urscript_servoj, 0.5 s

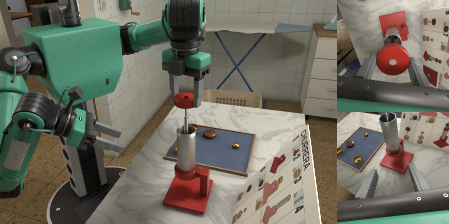R joints 38 25 -6 113 73 -91 159, 614 -177 232, 41 75 -53, 88 -48 0, 59. L joints 107 2 -86 51 -80 104 149, 704 -17 326, 0 0 -100, 99 16 0, 58. Torso joints 567. Base. Camera 1165 -477 633, -67 58 -47, 67 74 -3
servoj([0.6684, 0.4408, -0.1078, 1.9656, 1.2665, -1.5885, 2.7810]) # right
rq_move(118) # right
servoj([1.8610, 0.0399, -1.4946, 0.8834, -1.4018, 1.8185, 2.6082]) # left
rq_move(119) # left
set_torso([0.567])
set_base([0.000, 0.000, 0.0000])

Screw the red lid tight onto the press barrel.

servoj([0.6677, 0.4412, -0.1068, 1.9656, 1.2673, -1.5883, 2.7804]) # right
servoj([1.8311, 0.0581, -1.5038, 0.9267, -1.4125, 1.7891, 2.6248]) # left
rq_move(142) # left
set_base([0.000, 0.000, -0.0004])
